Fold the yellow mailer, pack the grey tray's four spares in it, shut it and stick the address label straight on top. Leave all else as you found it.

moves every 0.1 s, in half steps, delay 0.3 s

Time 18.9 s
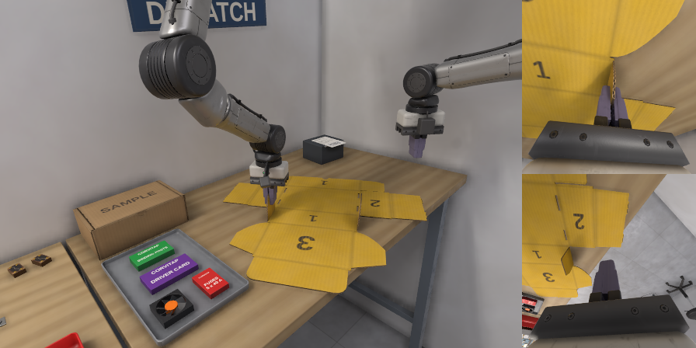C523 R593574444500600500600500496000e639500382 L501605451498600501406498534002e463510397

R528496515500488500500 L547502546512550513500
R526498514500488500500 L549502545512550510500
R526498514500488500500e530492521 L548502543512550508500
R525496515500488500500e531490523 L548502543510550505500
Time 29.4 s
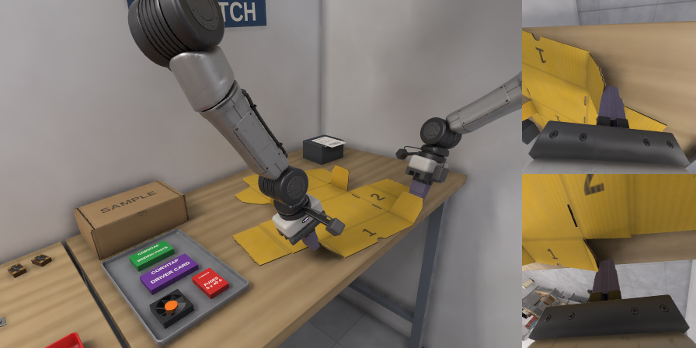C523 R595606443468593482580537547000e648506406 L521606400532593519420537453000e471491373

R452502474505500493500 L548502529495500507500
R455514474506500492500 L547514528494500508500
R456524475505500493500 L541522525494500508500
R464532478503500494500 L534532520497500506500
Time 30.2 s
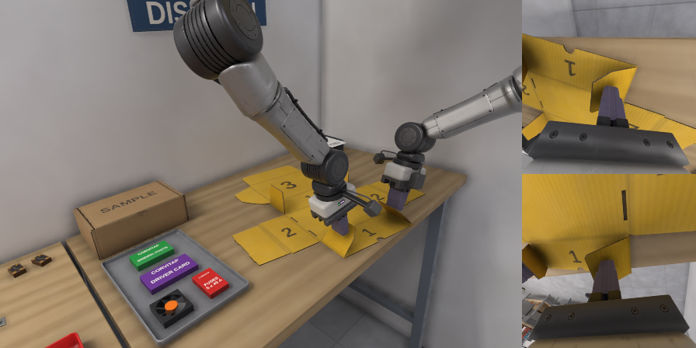C523 R577606432476596486583528548000e635510396 L540606411524596514417527452000e485498378

R499512499 L503512500e497512514
L500506500
R500502500
hold
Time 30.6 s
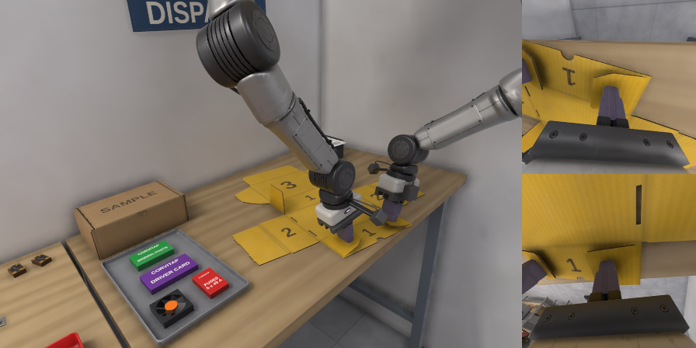C523 R574612431478597487583526549000e630512397 L543612413523597513416526452000e490501383

hold
R511460512502500496500 L483462496498500504500
R523422525505500493500 L465422491495500507500
R539414540505500490500 L444412483494500508500
R548428556505500490500 L427426485494500511500e431452454
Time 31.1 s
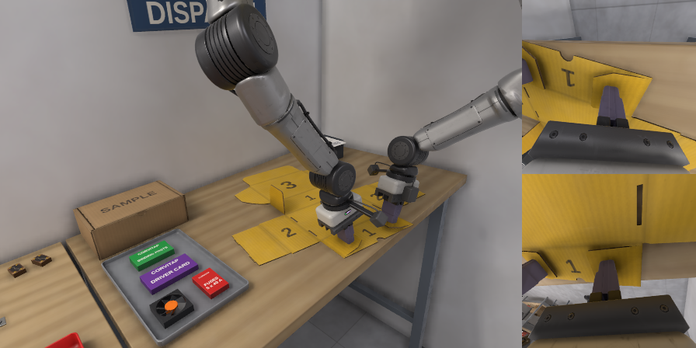C523 R574613431478597487583526549000e629512397 L543613413523596513416526452000e490502384

R557448575506500489500 L410448487494500511500
R561468582506500489500 L400468488494500511500
R562490589506500489500 L391490491494500511500
R559506592506500489500 L390506495494500511500
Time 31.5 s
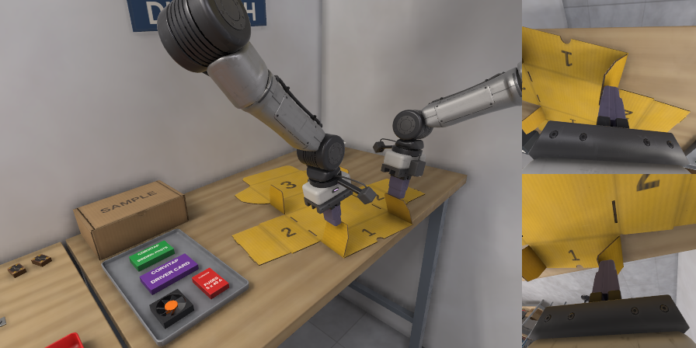C523 R581597438484598490585519549000e638508395 L532597410517598509415519451000e478493374

R556514595506500492500 L390514498495500510500e429492514
R557516592506500492500 L391516496495500510500e430492518
R557516592506500489500 L391518496495500510500e434492520
R557520589505500490500 L395522495495500510500e441494521
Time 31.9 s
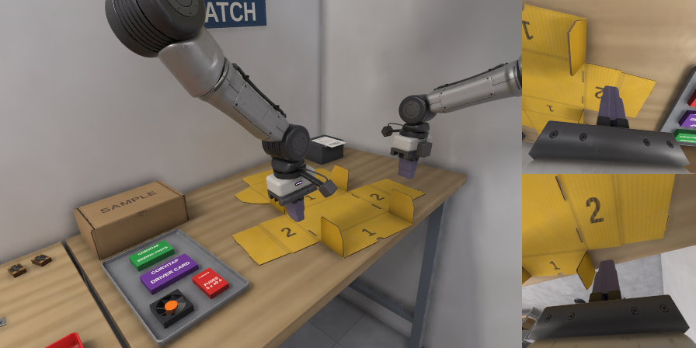C523 R594594457492600495586510550000e644508404 L510594408509599505414510450000e463487371

R551540580503500494500 L404540495495500507500
R546554566502500496500 L422554495498500504500
R527540538503500497500 L453540496500500503500
hold
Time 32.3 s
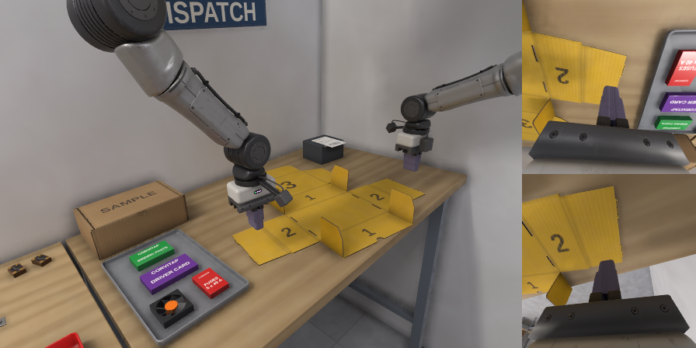C523 R606598476498600499586502550000e645511416 L487598407502600501413502450000e449486376

L500502497
hold
R500504500 L501504501
R494530497 L507530505
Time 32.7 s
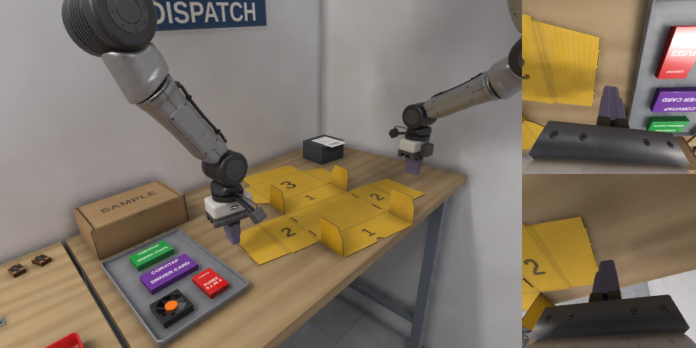C523 R612605485500600500586500550000e642513424 L476605407500600501414500450000e445488380

R489554497 L514554509
R487548498 L512550510
R493528498 L507530505
R493512495 L507514502
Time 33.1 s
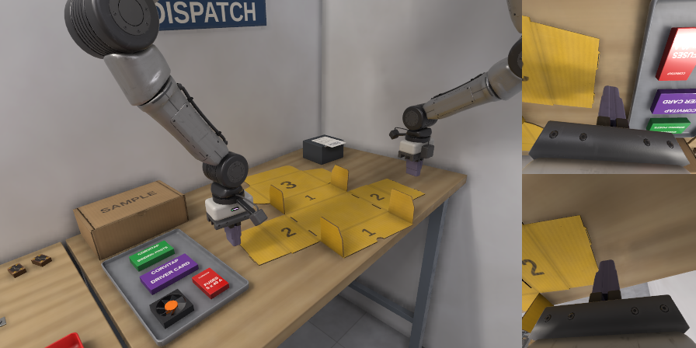C523 R612608485500600500586500550000e641514425 L477608407500600500413500450000e447490381

R489506494 L510504505
R489502494 L512500508
R489500494 L512500508
R490498495 L508500506
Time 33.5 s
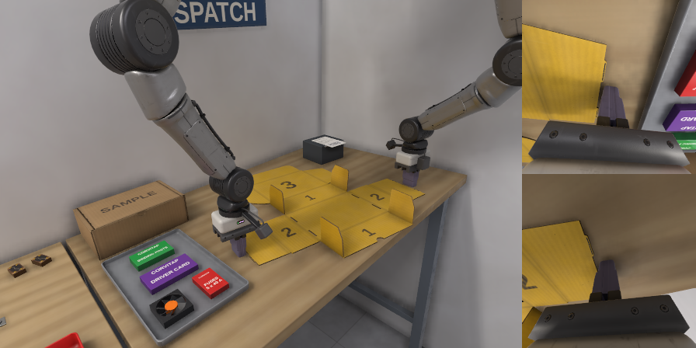C523 R610615484500600500586500550000e636516427 L479615408500600500413500450000e451496384

R493496495 L507498505
R493492495499500501500 L507490505
R492484494 L508482506
R490476492 L510476508
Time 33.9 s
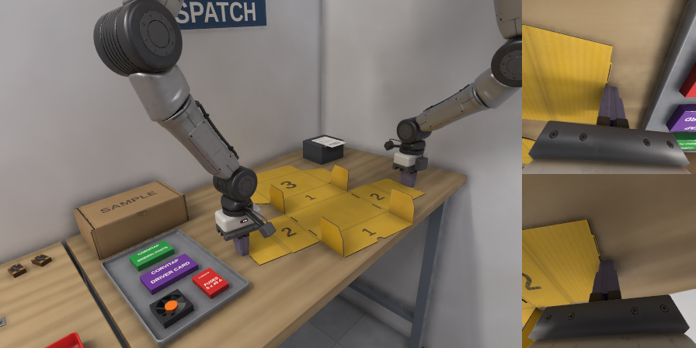C523 R608615483501600501586499550000e635516426 L480615409499600500413499450000e452497384

R488472492 L512472508
R485470489 L515470508e486486494
R482470489 L518468511e486486494
R481472488 L519470512
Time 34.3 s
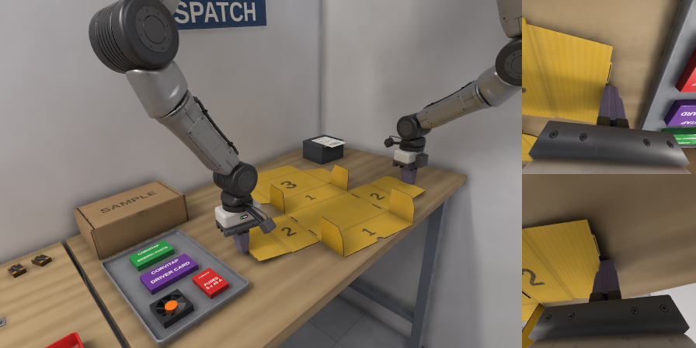C523 R608612483501600501586499550000e637516425 L480612409499600500413499450000e451495383

R479476486 L521474514
R477478486 L522476515
R478482485 L522480515
R482490489 L516488512
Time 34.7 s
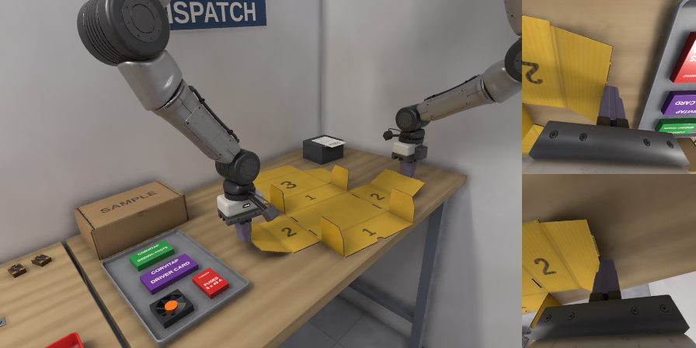C523 R606605482501600501586499550000e639514422 L482606410499600500413499450000e449491381

L511498509
R492504494 L508502506
hold
hold
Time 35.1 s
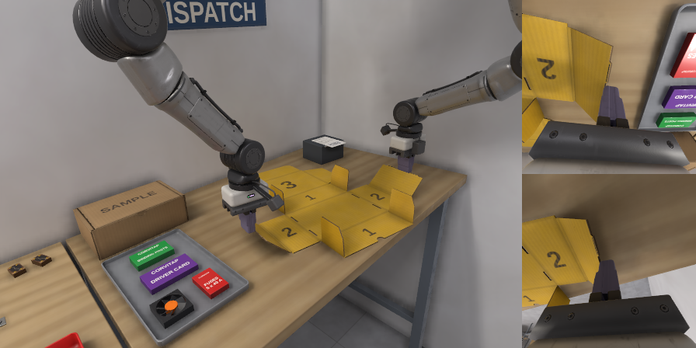C523 R603601481501600501586499550000e640514420 L485601412499600500413499450000e449490379

R503482500 L499480501
R510462499497496503500 L494460500500504497500
R515454475498480504500 L512454508500522497500
R512462445498460507500 L541460525500542497500
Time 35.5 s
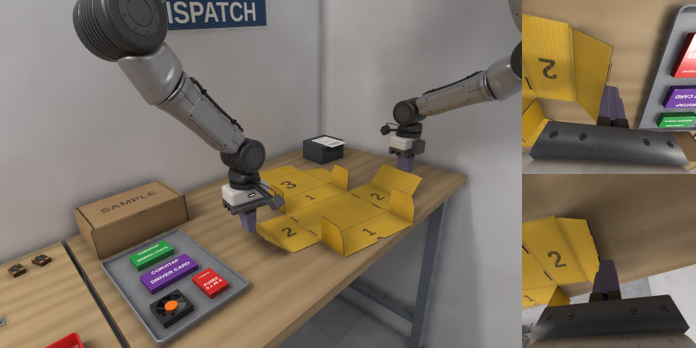C523 R603601481501600501586499550000e640514420 L485601412499600500413499450000e449490379

R506472424497450506500 L563470537499552496500
R495482420498448504500 L566484546496552496500
R483490418500446503500 L567494550495552494500
R480498416500446500500 L571498549495552491500
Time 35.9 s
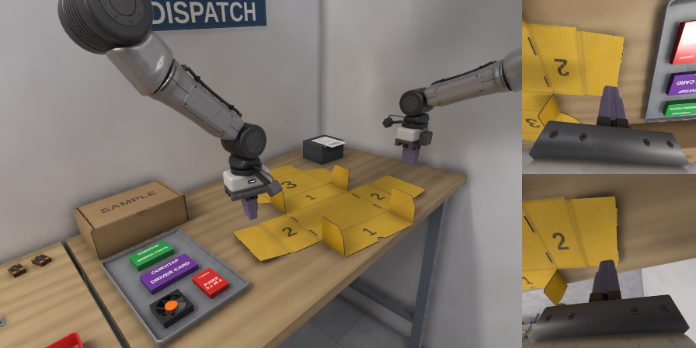C523 R605593475498600499578502562000e648508416 L489593414501600500407501464000e444487379

R476500414501448499500 L571500551493552490500e506560575
R476500414501448499500 L570500553492552491500
R476500417503448500500 L573502553491552490500
R476500414501448499500 L577504552492552488500
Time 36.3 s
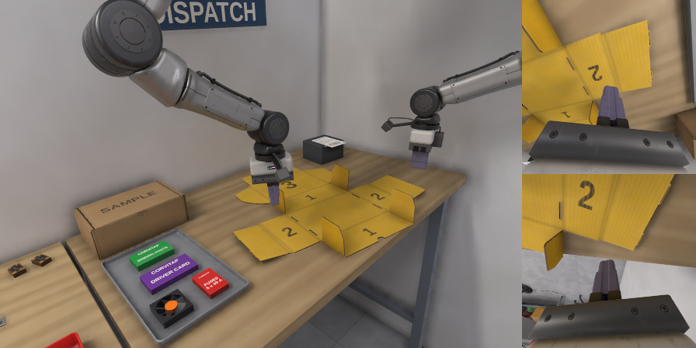C523 R603590458497600498548503588000e656502411 L503590424504600496400504502000e444498390

R473500414501448499500 L577510552494550487500
R471502415501448499500 L580518549492550485500
R465506423503448500500 L585528549492548483500
R452512430501450499500 L588534549494548481500
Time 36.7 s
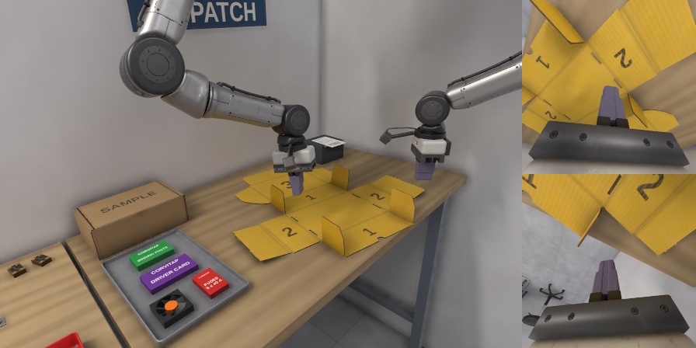C523 R598590440499600499512501599000e657499406 L519591435508599488409513539000e449510407

R438522438500452500500 L587536548494546481500
R433536447500456500500 L583542546492542483500
R453564467500468500500 L564562534494532487500
R478582485500482500500 L536576519498520491500
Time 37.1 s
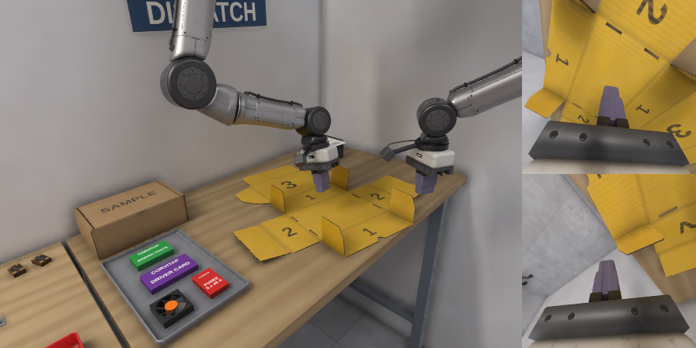C523 R590591423500600500474500596000e655500402 L537596445514597479431525567000e461520425

R493558495500492500500 L514554506499510496500
R497520500 L501520501
hold
L499500499
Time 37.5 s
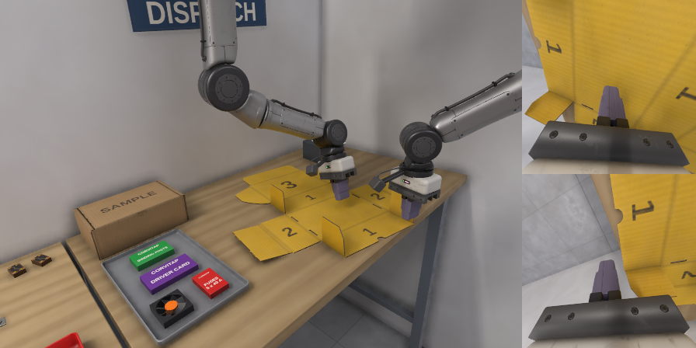C523 R580604415500600500451500587000e643508402 L550609453517594471452534581000e477524440

hold
hold
R503526506500498500500 L500512500
R502548514 L500522500
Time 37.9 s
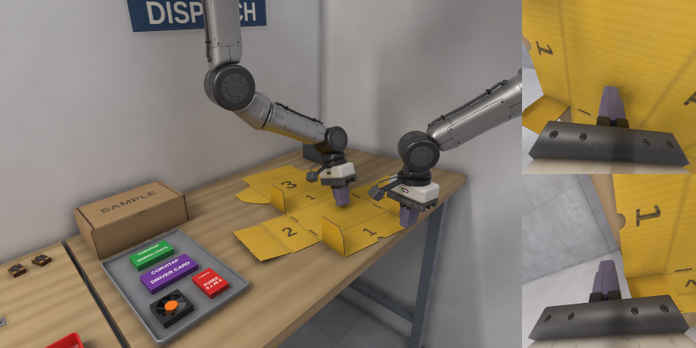C523 R580606415500600500450500587000e642509403 L551612453517594470453534581000e479524441

R499546514 L501520501
R498528510 L499512501
R500512506 L500512500
R498504510
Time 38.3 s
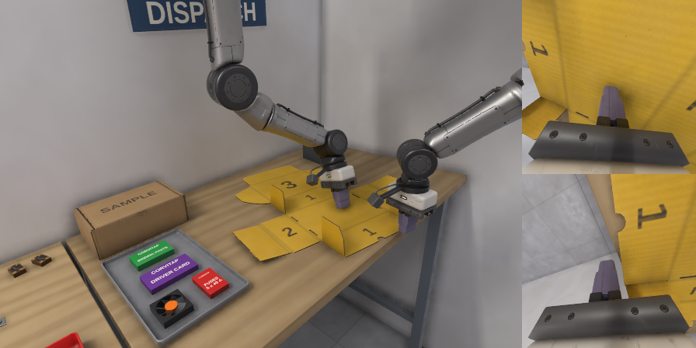C523 R580613417500600500449500586000e640511405 L551614453517594470453534581000e480524441

R494500511
R491498514
R494498511
R497496508
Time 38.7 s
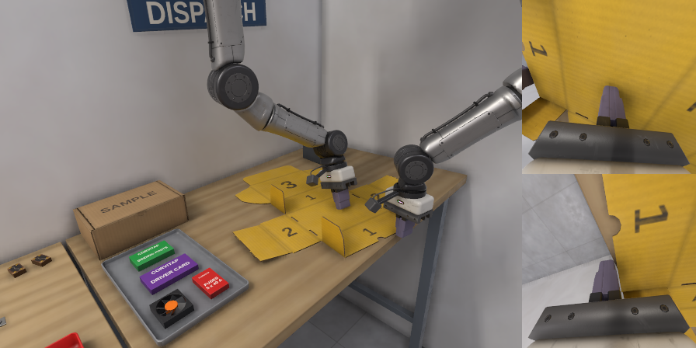C523 R579615418500600500449500586000e637512406 L551614453517594470453534581000e481524442

R497490508
R495482510501500501500
R495476513
R494470514
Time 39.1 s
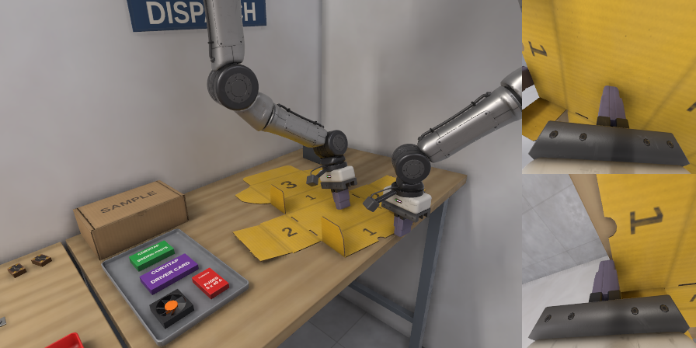C523 R579615419501600499449501586000e636513407 L551614453517594470453534581000e481524442

R491468517
R489466518
R489468521
R488470522
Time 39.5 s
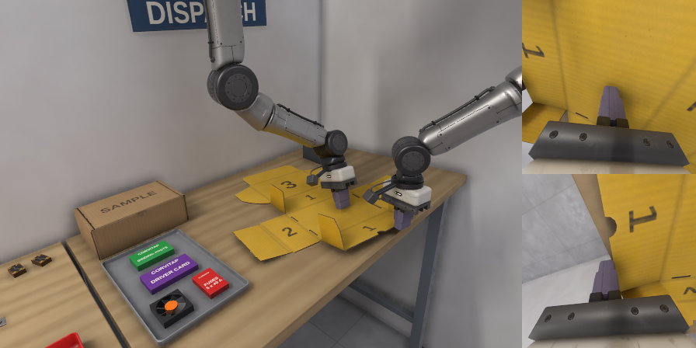C523 R578610420501600499449501586000e639511407 L551614453517594471453534581000e481524442

R486474523
R486476523
R492480515
R497484506
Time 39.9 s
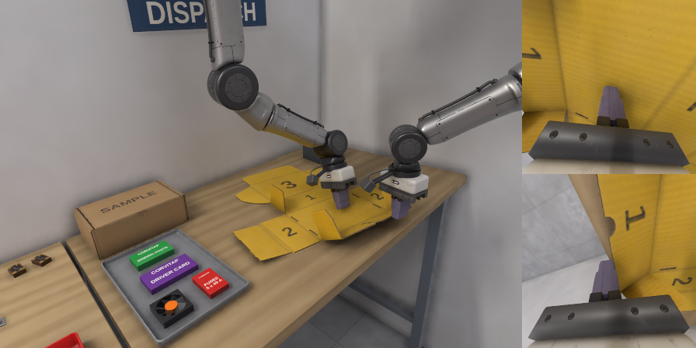C523 R577604422501600499449501586000e641510407 L551614453517594471453534581000e481524442

hold
hold
hold
hold
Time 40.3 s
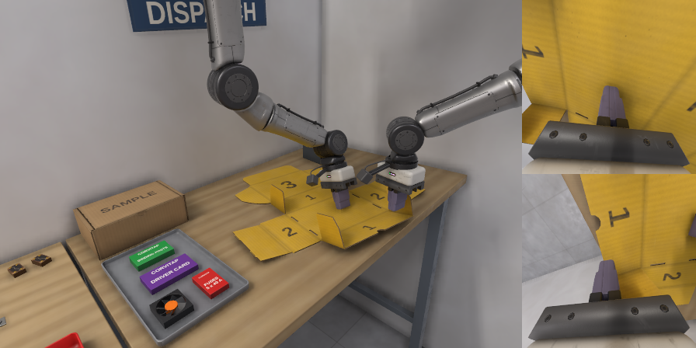C523 R576600424500600500449500586000e642510407 L551614453517594470453534581000e481524442

hold
R503502497508500506540
R504506496517500509540
R506514495522500512540
R504524496523500514540
R504530496523500514540
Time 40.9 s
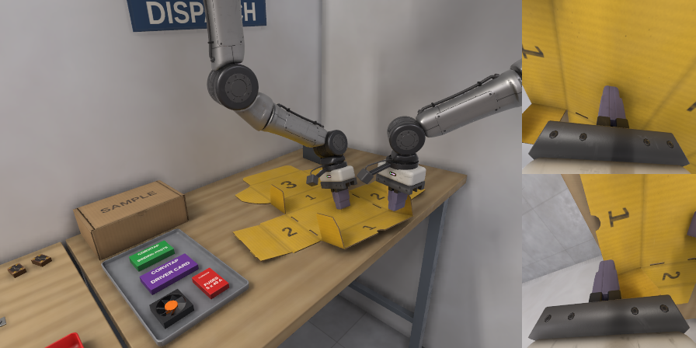C523 R576600424498600502449497586000e643509406 L551614453517594470453534581000e481524442

R500534497521500511534
R496532504515500508500
R494528511510500508500
R492518518
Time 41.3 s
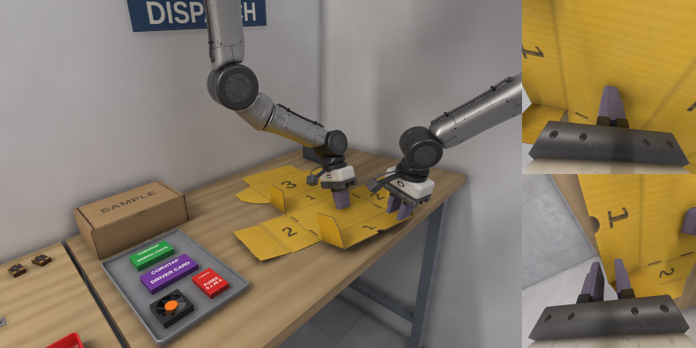C523 R577605423489598519450478584025e643508401 L551614453517594470453534581000e481524442

R490508522503500500500
R489496521504500502500
R492488512506500503500
R497480511507500505500
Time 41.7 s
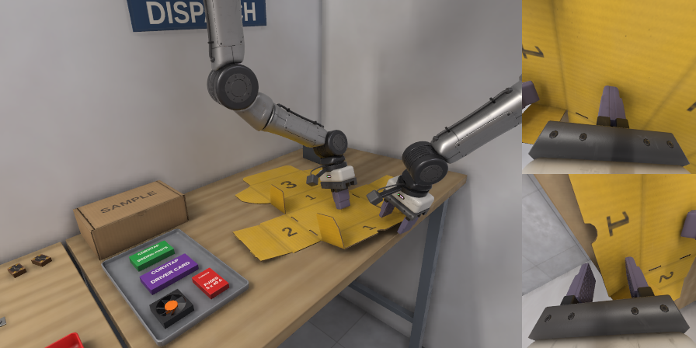C523 R575611425484595526452469582050e639509400 L551614453517594470453534581000e481524442

R494474514510500505500
R491472519
R487474525
R483478535e505506523
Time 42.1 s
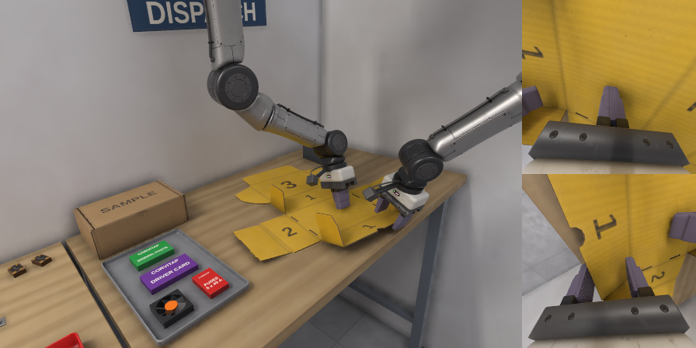C523 R573609428482594530452466581050e639509400 L551614453517594470453534581000e481524442

R478486541
R474492548497500500500
R472496544494500497500
R483498529
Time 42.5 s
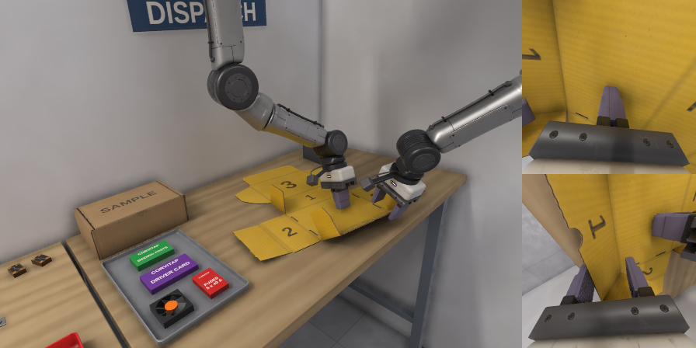C523 R571603431482593532453463580051e641509401 L551614453517594471453534581000e481524442

hold
hold
hold
R501500501500500500460
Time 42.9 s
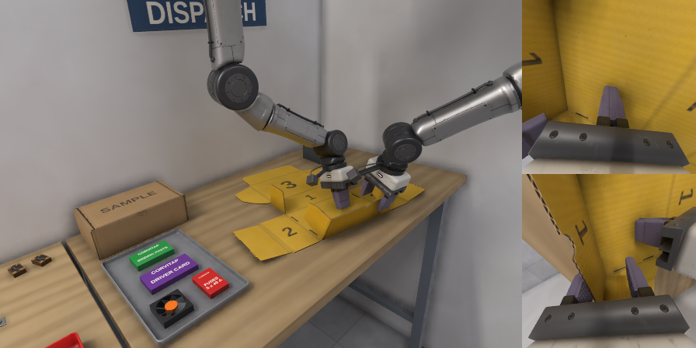C523 R567602439483594530452466581050e639512407 L551614453517594470453534581000e481524442

R504502499500500500460
R506504495500500500460
R508506490
R509506489500500500460
R509506489500500500467
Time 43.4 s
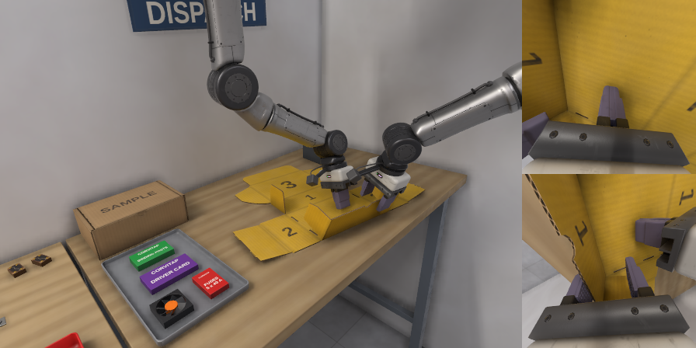C523 R567603438483594529452466581047e639512407 L551614453517594471453534581000e481524442

R508506490
R508504490
R504502496
hold
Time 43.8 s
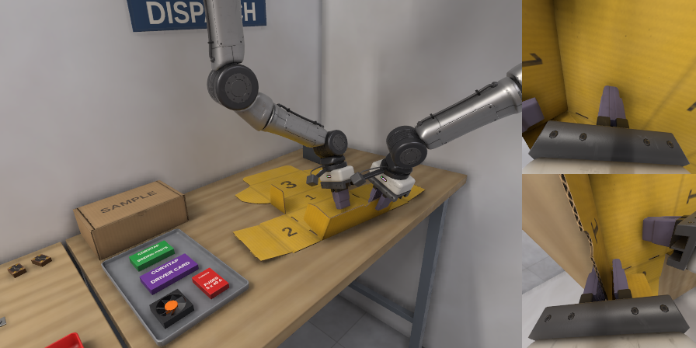C523 R569604436483594529452466581011e639511405 L551614453517594471453534581000e481524442

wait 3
R504502499
hold
hold
L497464503500506497535
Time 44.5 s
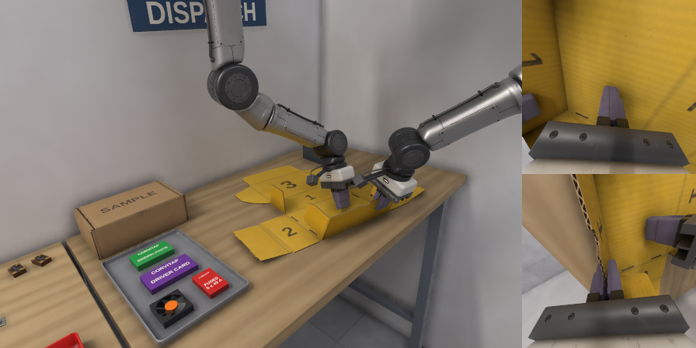C523 R569604435482594530452465581003e640510404 L551614453517594470453534581000e481524442

L490422509499512493500
L464412522498522486500
L436428534498534480500
R497502503493500495500 L417444540500544476500
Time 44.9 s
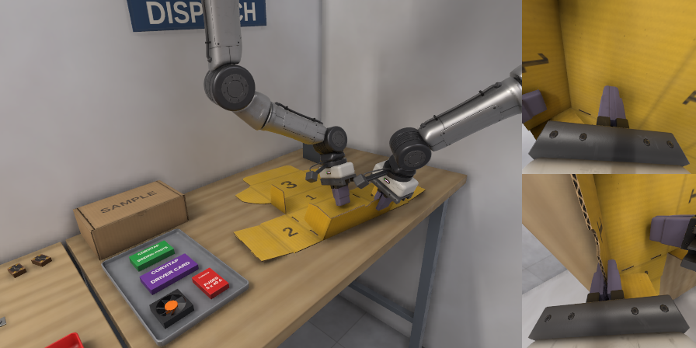C523 R570604435482594530452465580003e640510404 L550609454518594470455535582000e479524441

R496500504486500491500 L415452540499550472500
R495500507482500489500 L419462536499550469500
R495500507483500491500 L428472531500548467500
R497500506483500491500 L434486522500548465500
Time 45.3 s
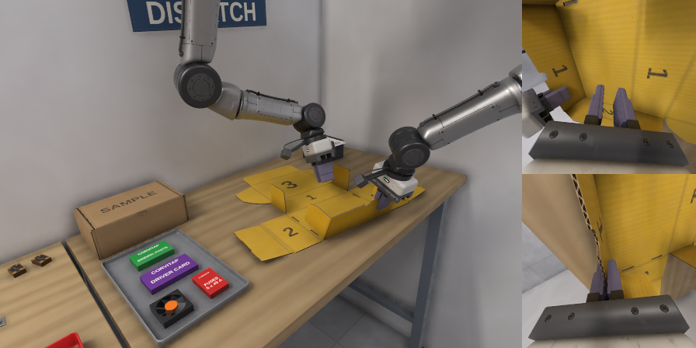C523 R570604435484595527452468582003e640510405 L537595460523591464484540590023e460521446

R497502506483500491500 L436500515502546463500
R497502506483500491500 L439510507502544463500
R497502506483500491500 L445516502502544460500
R495502507483500491500 L448518502502544460500
